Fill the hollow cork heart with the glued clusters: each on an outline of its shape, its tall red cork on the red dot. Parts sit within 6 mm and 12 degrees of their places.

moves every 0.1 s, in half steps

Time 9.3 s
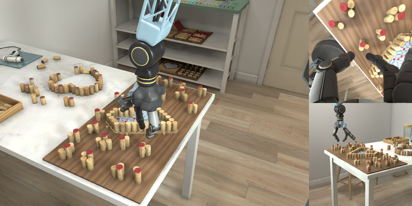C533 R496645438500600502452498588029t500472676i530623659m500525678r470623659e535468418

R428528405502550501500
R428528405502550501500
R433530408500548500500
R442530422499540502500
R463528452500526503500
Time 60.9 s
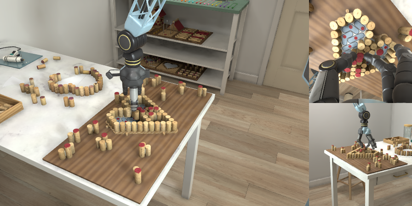C533 R482657493500600502488498599017t500478676i530596676m500519678r470596676e534491453

R502522504t500501500m500498500r500499500
R500516500t500499500i500501500m500501500r500500499
R498508499i500501500r500501500
R500502500t500499500r500501500
Rt500499500m500501500
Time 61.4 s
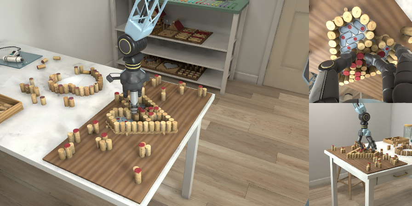C533 R482660494500600502488498599020t500477676i530596676m500520678r470596676e533493454

Rt500497500m500503500
Rt500495500m500504500
Rt500497500i500508496m500504500r500508496
Rt500498500i500516491r500517491
R500498500i500521487r500517490
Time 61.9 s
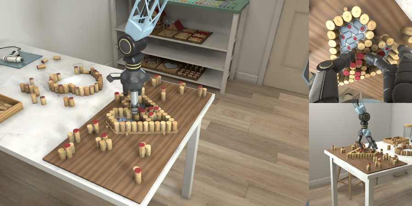C533 R482660494500600502488498599028t500473676i530603672m500525678r470604672e533493454

R500482500i500518487r500516489
R500466503i500512491r500513490
R500462520500492500500i500507494r500510492
R504468542500482500500i500504496
R507482576500470500500e536504560
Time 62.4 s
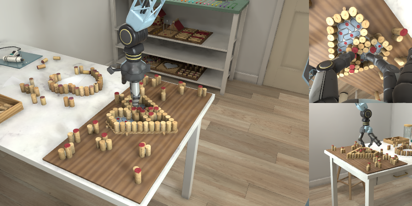C533 R483652500500600503478497598029t500473676i530623658m500525678r470623658e536489456

R510494603500458500500i500502498
R513500617498454499500r500501499
R513500620500452500500
R513500620500450500500
R513500620500450503500
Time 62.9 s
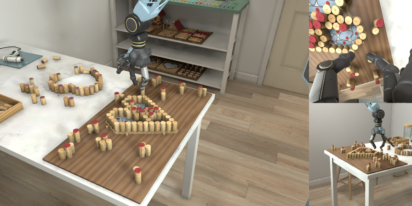C533 R486651532500600502437498578029t500473676i530625657m500525678r470624657e548498478

R512500614500454503500
R511500599502460501500
R506504563502474501500
R503510534502486501500
R502512514
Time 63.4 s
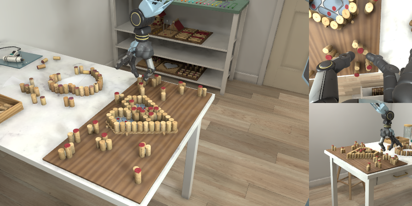C533 R488653551498600502419498559029t500473676i530625657m500525678r470625657e556510491

R500512503
R498508499
hold
R501500498500500500500
hold
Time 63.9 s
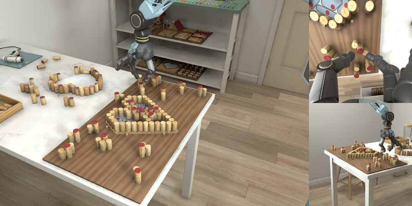C533 R488654551498600502419498559029t500473676i530625657m500525678r470625657e556511491

R500500500
R498510499
R498522499
R498528499
R500526500t500502500m500498500
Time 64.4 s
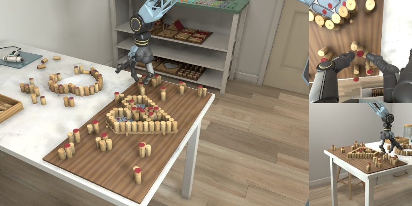C533 R488658551498600502419498559029t500473676i530625657m500525678r470625657e555514491

R501520498t500505500m500495500
R500510500t500505500m500495500
R500502500t500505500m500495500
Rt500501500m500498500
Rt500504499i500497503m500494498r500497503
R500500500t500506498i500493506m500491497r500493506
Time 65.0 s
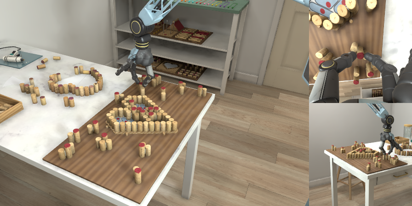C533 R488661551498600502419498559019t500478676i530624657m500520678r470624657e555516492

R500498500i500493506r500493506
R500482500t500506498i500492506m500492497r500492506
R500462497i500492506r500492506
R500436490i500492506r500492506
R499422477498496499500i500492505r500492505
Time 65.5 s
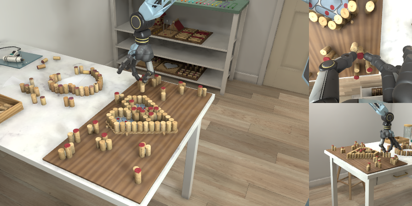C533 R488654550498600502419497559017t500479676i530612667m500519678r470612667e556510490

R496430448498492499500i500492505r500492505
R493454414498488499500i500492505r500492504
R491478388500486500500i500492505r500492504e495434459
R491492378500484500500i500493504r500493504
R491498375498484499500r500493503
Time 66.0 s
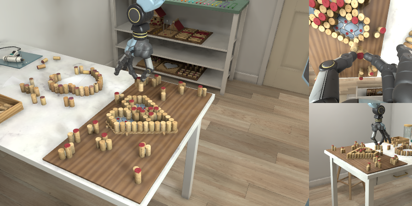C533 R486643530498600502414497550017t500479676i530601674m500519678r470601673e555491480

R491498375498484499500
R490500375500482500500
R492500377500482500500
R492500384498484499500
R490500400498486499500
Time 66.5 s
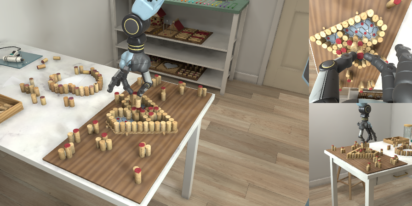C533 R484643496497600502407497536017t500479676i530598675m500519678r470595676e549480465

R494502432498492499500
R498504464498496499500
R499508487
R500508497
R500506500
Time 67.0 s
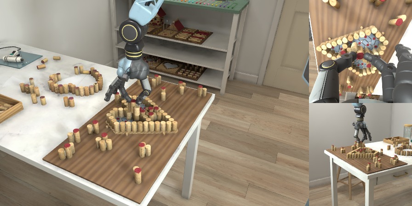C533 R483644483498600501405498530017t500479676i530598675m500519678r470595676e546479460

R500502500
hold
hold
R500504500
R500510500501500498500
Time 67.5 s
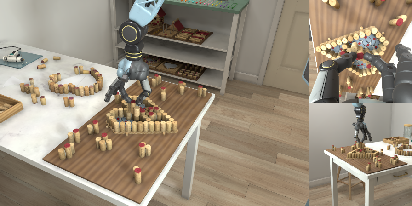C533 R483645483498600501405498531017t500479676i530598675m500519678r470595676e546480461

R500518500
R498524499
R500526500
R500526503500502500500
R500528503500506500500
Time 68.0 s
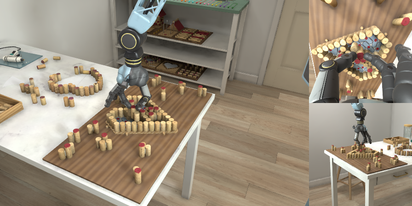C533 R483652483499600501405499532017t500479676i530598675m500519678r470595676e543485461

R502530501500510500500
R502530501500512500500
R503526500500510500500t500505498i500499500m500494498
R501522498500506500500t500502500m500498500
R500516500t500499500i500501500m500501500
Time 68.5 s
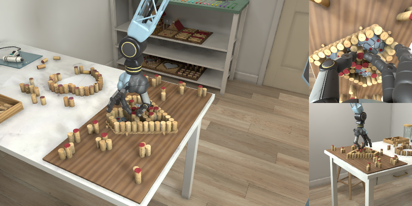C533 R483659483499600501408499539018t500478676i530597675m500519678r470595676e539490461

R500508500i500501500
Rt500499500
R500500500t500499500m500501500
Rt500497500m500503500
Rt500495500m500505500
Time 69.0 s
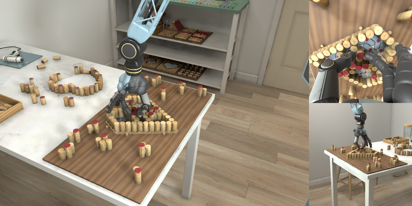C533 R483660484499600501408499539023t500476676i530598675m500522678r470595676e539491461

Ri500506497m500504500r500507497
Ri500514491r500516491
R500498500i500519487r500517491
R500484500i500517487r500516490e509488504
R502468504i500512491r500514490
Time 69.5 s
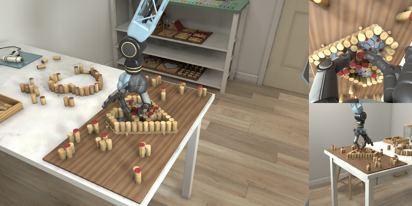C533 R483658484499600501408499539029t500472676i530616664m500525678r470613666e540490461

R512460521i500508494r500511491
R523466541500498500500
R543480575500496500500
R557494602500496500500
R567500616499496502500r500501499
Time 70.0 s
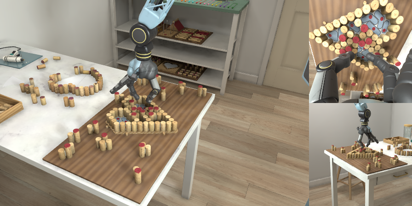C533 R493652502499600501407499537030t500472676i530624657m500525678r470624657e549485470

R567500619499496502500
R569500620500496500500i500500499
R567500619500494500500
R563500611i500502498
R555500598502496501500
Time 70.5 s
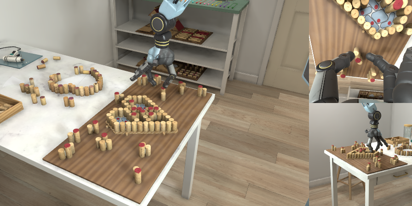C533 R511652534498600500405498533030t500472676i530621660m500525678r470625657e567490489

R535504564
R518508533e521514522
R507512510e508514513
R502512504e499510504
R500508500e497506500
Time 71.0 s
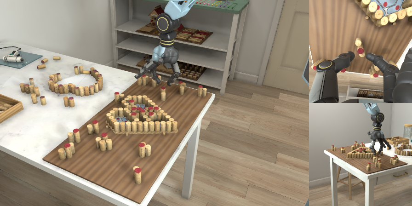C533 R515654540498600501405498532030t500472676i530623658m500525678r470625657e572494495

Re498500499
hold
hold
R498510499
R498522499499500502500
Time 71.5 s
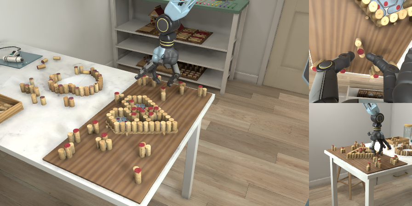C533 R515656540498600501405498532030t500472676i530623658m500525678r470625657e572494495

R500530500
R500528500t500502500i500501498m500498500
R498518499t500506500m500495500
R501510498
Rt500506500m500495500
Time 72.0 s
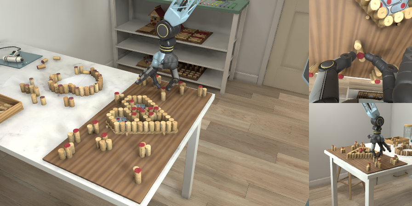C533 R515661540497600501405497532021t500477676i530619662m500521678r470625657e571499497

Rt500502499m500498499
Rt500504499i500503497m500494498r500497503
Rt500505498i500499501m500491497r500493506
R500496500i500495504r500493506
R500482500t500506498i500494505r500492506
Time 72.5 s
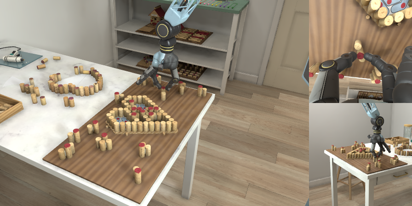C533 R515660540497600501405497532017t500478676i530615665m500519678r470618662e571499497

R498464499i500493505r500492506
R493438490500496500500r500492506
R480420476500486500500i500497502r500492505
R453430445500468500500r500492505
R431454414500452497500i500501499r500492505
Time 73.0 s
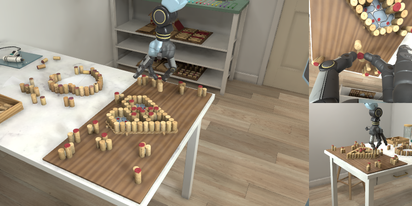C533 R508644532497600501401497515017t500479676i530606671m500519678r470606671e573487491

R418480398500442497500r500492505
R420496402500444500500
R444512431500460500500
R470524464500478500500
R488528486
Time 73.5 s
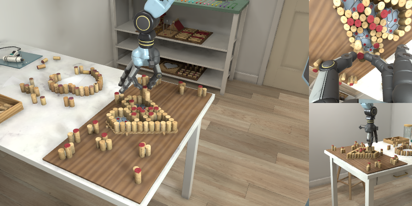C533 R493646513498600500402498478017t500479676i530603674m500519678r470599675e563487485

R498522496
hold
R500502500
hold
hold
R500506500499498502500
